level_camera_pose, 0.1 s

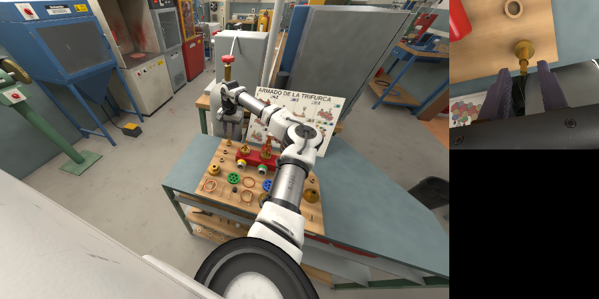R 24 500 608, 1 100 0, -94 1 33, 30. Base. Camera 607, 0 72 69, 100 0 0
R506625402501600500406501533030 B500500500

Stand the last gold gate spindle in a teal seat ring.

hold
